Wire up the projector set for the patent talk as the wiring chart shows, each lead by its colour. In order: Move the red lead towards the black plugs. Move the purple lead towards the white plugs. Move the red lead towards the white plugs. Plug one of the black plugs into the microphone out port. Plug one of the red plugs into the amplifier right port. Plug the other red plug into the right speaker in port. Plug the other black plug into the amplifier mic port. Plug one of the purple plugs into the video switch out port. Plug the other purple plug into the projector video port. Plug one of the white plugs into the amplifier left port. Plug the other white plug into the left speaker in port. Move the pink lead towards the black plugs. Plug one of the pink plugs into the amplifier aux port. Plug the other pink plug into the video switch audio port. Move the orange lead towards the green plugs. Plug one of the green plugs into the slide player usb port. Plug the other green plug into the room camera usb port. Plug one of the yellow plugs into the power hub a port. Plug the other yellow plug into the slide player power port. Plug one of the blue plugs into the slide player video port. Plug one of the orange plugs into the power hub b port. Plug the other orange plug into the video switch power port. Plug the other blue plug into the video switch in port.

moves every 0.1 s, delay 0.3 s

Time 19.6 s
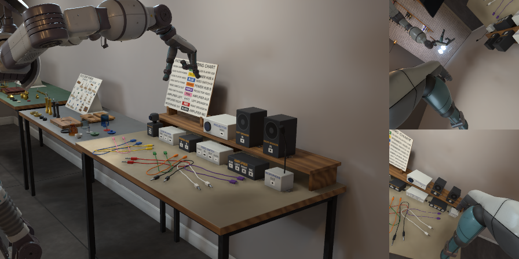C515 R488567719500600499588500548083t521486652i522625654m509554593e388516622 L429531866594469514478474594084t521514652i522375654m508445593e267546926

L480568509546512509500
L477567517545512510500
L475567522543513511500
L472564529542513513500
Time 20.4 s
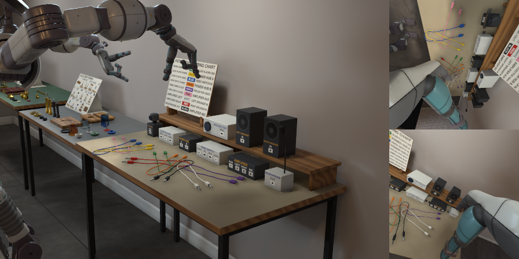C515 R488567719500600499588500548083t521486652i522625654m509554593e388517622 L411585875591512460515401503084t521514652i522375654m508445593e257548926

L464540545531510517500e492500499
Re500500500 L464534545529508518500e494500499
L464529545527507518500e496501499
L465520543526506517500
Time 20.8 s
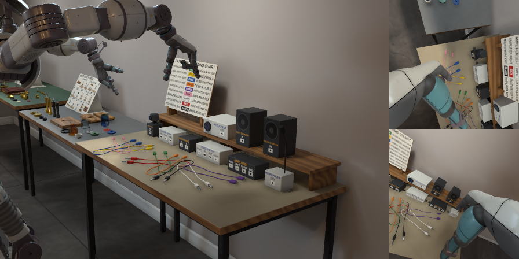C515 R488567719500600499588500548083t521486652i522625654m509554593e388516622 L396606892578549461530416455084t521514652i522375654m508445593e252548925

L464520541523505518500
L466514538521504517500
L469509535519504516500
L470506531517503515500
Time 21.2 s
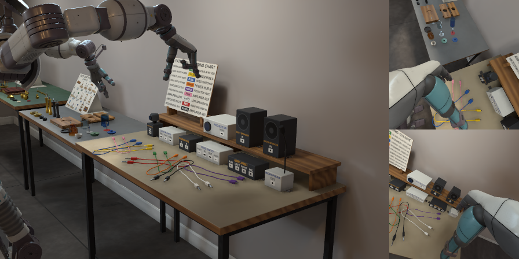C515 R488568719500600499588500548083t521486652i522625654m509554593e388517622 L380617911559577477541446427084t521514652i522375654m508445593e249549924

L473504528515502514500
L475502524513501512500e499498499
L478501521511501511500
L481499517510501510500
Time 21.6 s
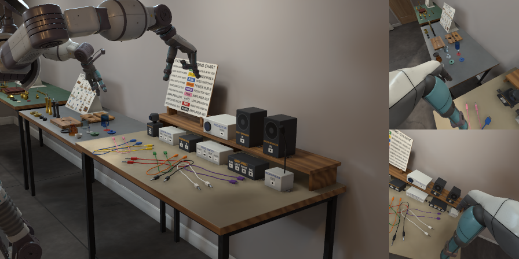C515 R488567719500600499588500548083t521486652i522625654m509554593e388517622 L367620925541591495546474415084t521514652i522375654m508445593e246550924

L484499514508500509500
L487498511506500507500
L490499509505500505500
L493500506503500503500
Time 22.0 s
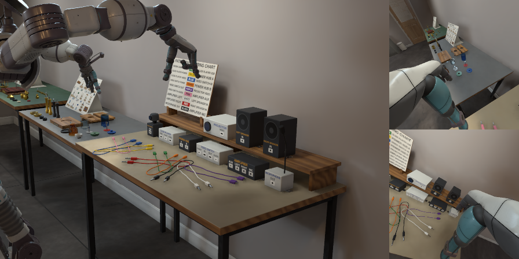C515 R488567719500600499588500548083t521486652i522625654m509554593e388516622 L358620933528596507547493412084t521514652i522375654m508445593e245550924

L496500503502500502500
hold
hold
hold
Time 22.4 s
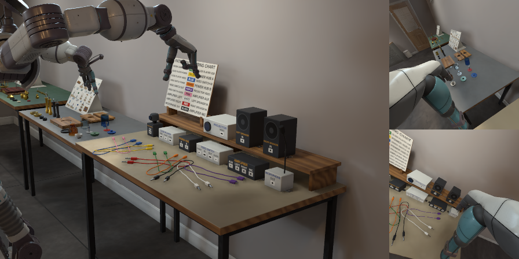C515 R488567719500600499588500548083t521486652i522625654m509554593e388516622 L355620936523597512547500412084t521514652i522375654m508445593e244550924

hold
R500500499
R500500499500499499500
R500500498
R500500497499499499500
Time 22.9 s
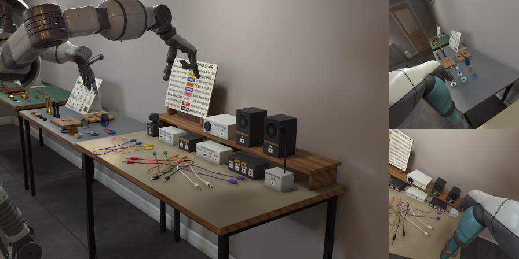C515 R488567719500600499588500548083t521486652i522625654m509554593e388516622 L355620936523597512547500412084t521514652i522375654m508445593e244550924

R500499495499498498500e497501498
R500500495499497498500
R500500495498497498500 L500500500
R500500494498497497500e496503496
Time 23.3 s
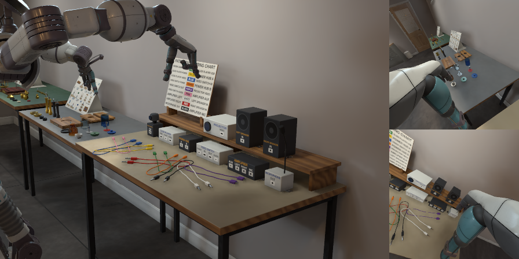C515 R488567718502600499587499550083t521486652i522625654m509554593e387517621 L355620936523597512547500412084t521514652i522375654m508445593e244550924

R500500493498496497500
R500500492498496497500
R500501492497495497500e496507495
R500500492497495496500e495505495
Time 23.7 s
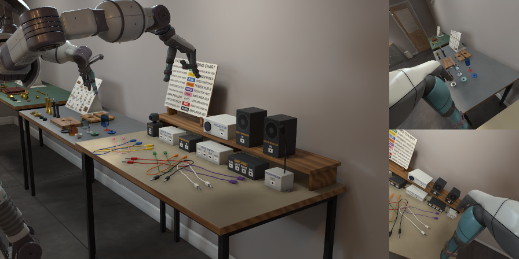C515 R488567715506600496584497554083t521486652i522625654m509554593e385519619 L355620936523597512547500412084t521514652i522375654m508445593e244550924

R500500492497494495500e494506494
R500499492497494495500
R500502492496493495500
R500502492496493495500e496511494
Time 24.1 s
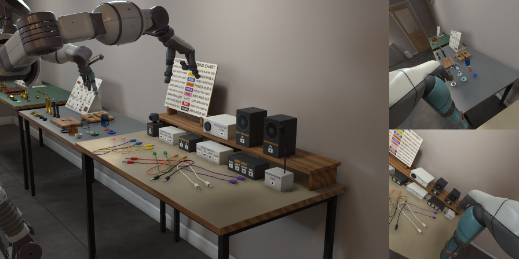C515 R489567712512599493580495560083t521486652i522625654m509554593e383522617 L355620936523597512547500412084t521514652i522375654m508445593e244550924

R501502493495493495500
R500501493495492494500
R500502495495492494500
R501502495495491493500
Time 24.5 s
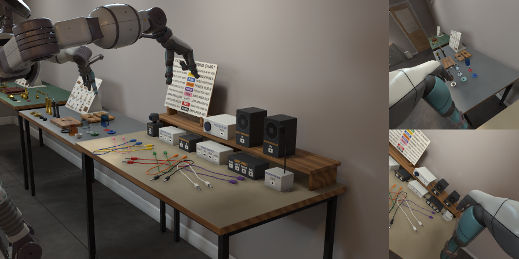C515 R489568708519598489573493568083t521486652i522625654m509554593e382526614 L355620936523597512547500412084t521514652i522375654m508445593e244550924

R501501496495491493500
R501502497495490493500
R502501499494490492500e498513496
R502502501494490492500e501518497
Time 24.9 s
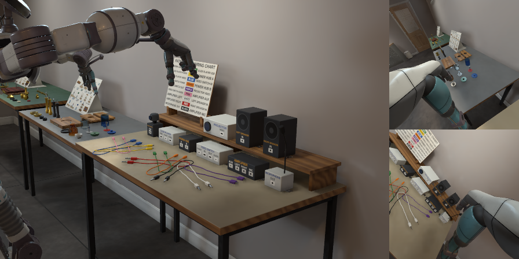C515 R490568706530594486564491577083t521486652i522625654m509554593e381533612 L355620936523597512547500412084t521514652i522375654m508445593e244550924

R503502503494490491500e503521498
R506502505494491490500e503520498
R509504509495491488500e506523500
R514505516497492486500e508526501
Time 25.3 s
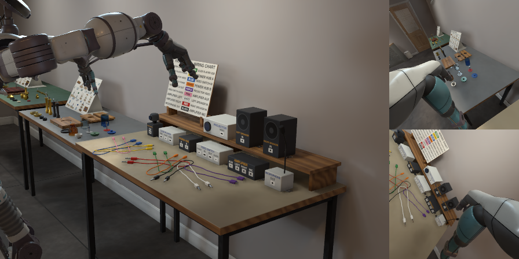C515 R491568706543589484551491586083t521486652i522625654m509554593e380539610 L355620936523597512547500412084t521514652i522375654m508445593e244550924

R518505524499494483500e513528505
R520507532502496482500e516530507
R519504537506496482500e516528509
R515504540508496483500e515525509
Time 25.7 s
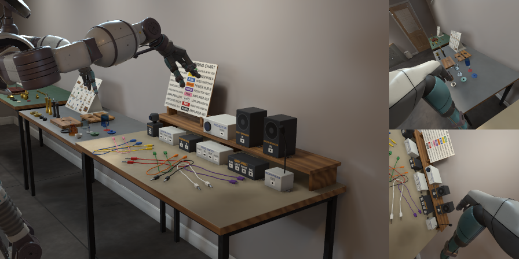C515 R497570712560578485540487591083t521486652i522625654m509554593e384549611 L355620936523597512547500412084t521514652i522375654m508445593e244550924

R511499542509495483500e515522511
R507495544509493483500e514520510
R504493545508490482500e513519510
R501487542505488480500e511514509
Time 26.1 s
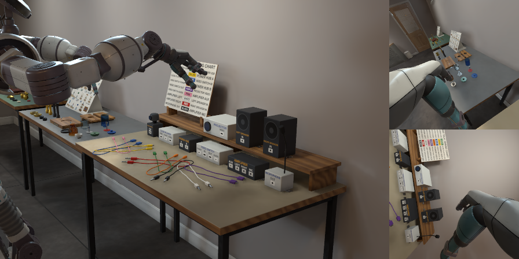C515 R504570728577563495530471591083t521486652i522625654m509554593e390560615 L355620936523597512547500412084t521514652i522375654m508445593e244550924

R499480539502486477500e509509507
R496476533498484474500e507504506
R494473527495483472500e505500504
R492472521491482470500e502495501
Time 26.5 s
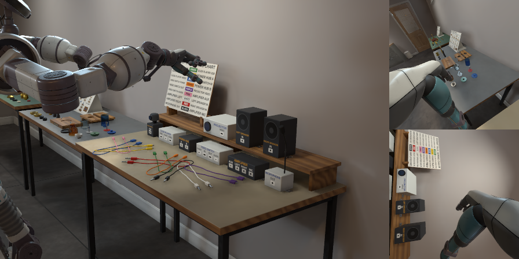C515 R506564746591540512506459591083t521486652i522625654m509554593e396566619 L355620936523597512547500412084t521514652i522375654m508445593e244550924

R490477515486482468500e500494499
R488480510482482466500e498491498
R487490505479483467500e497490497
R486498500477483468500
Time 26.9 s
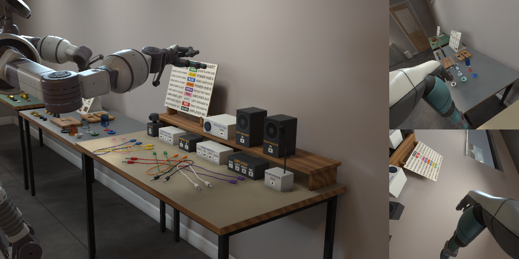C515 R503552756595504532470476592083t521486652i522625654m509554593e397565620 L355620936523597512547500412084t521514652i522375654m508445593e244550924

R485511496474483471500
R484520494473483473500
R484529492471483475500e496490496
R484539491470483477500
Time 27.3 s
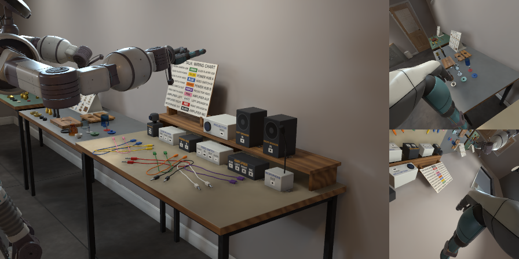C515 R496549758580479556448523582083t521486652i522625654m509554593e395562619 L355620936523597512547500412084t521514652i522375654m508445593e244550924

R482545490468482478500
R480553491468482480500
R480553493469482482500e504497502
R479554493470482483500e505495503
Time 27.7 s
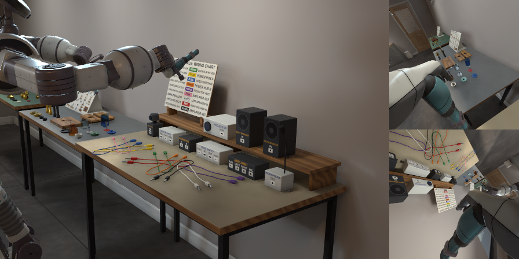C515 R488564756557484581447568551083t521486652i522625654m509554593e394559617 L355620936523597512547500412084t521514652i522375654m508445593e244550924

R478555493469481484500
R478555491469481485500
R481549490471482486500
R484545487472482486500e510497508
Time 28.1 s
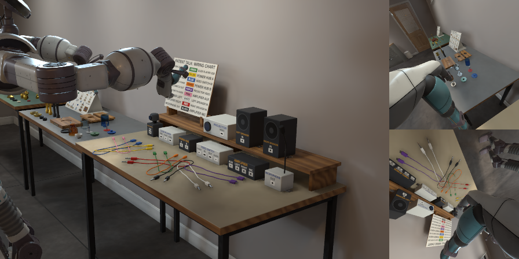C515 R479586753533508594461592506083t521486652i522625654m509554593e395558618 L355620936523597512547500412084t521514652i522375654m508445593e244550924

R486541485473483487500e509495507
R489535483474484487500e508493506
R492532481474485488500
R496526479475486489500
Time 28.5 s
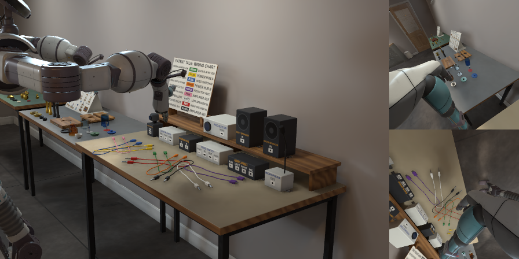C515 R471606748515540591483591463083t521486652i522625654m509554593e397557620 L355620936523597512547500412084t521514652i522375654m508445593e244550924

R498522478476487490500e509496508
R499518478477488490500e507495506
R501512479478489490500e507494506
R502510479479490490500e505495504
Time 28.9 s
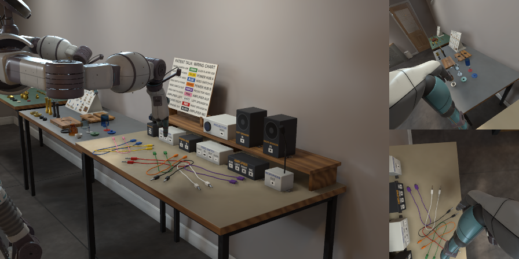C515 R469619738507567574507574433083t521486652i522625654m509554593e400556622 L355620936523597512547500412084t521514652i522375654m508445593e244550924

R504506480481491491500e506495506
R504503481482492492500e505495505
R505502482483493492500e504496503
R505499484484494492500e505496505
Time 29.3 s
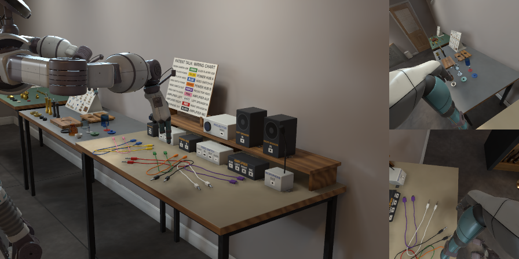C515 R470623728508584553527550418083t521486652i522625654m509554593e402554624 L355620936523597512547500412084t521514652i522375654m508445593e244550924

R504498485485494493500e504496504
R504496487487495494500e503496503
R504496488488496495500e504496504
R504496489489497495500e504497504
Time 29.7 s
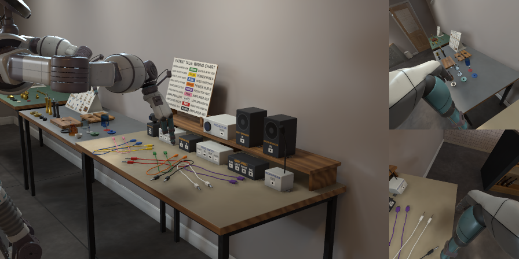C515 R472624720513593534539527412083t521486652i522625654m509554593e403552625 L355620936523597512547500412084t521514652i522375654m508445593e244550924

R504495490491497495500e501497501
R504494492492497495500
R502496493493498497500
R501498495494499498500
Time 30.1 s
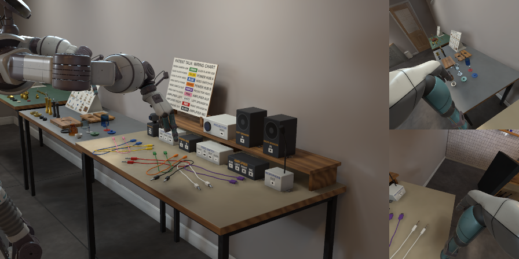C515 R474622715519596521545511411083t521486652i522625654m509554593e404551626 L355620936523597512547500412084t521514652i522375654m508445593e244550924

R502496496496499498500
R502498497497499498500
hold
hold
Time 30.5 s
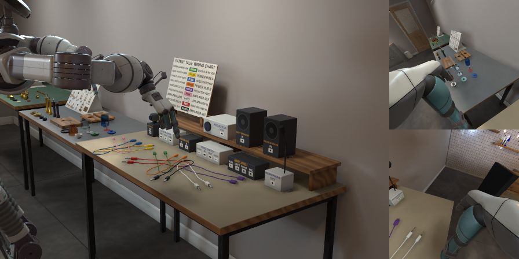C515 R475620712522597514547502412083t521486652i522625654m509554593e404550626 L355620936523597512547500412084t521514652i522375654m508445593e244550924

hold
B500499500
B501497501
B502493501
B503489502
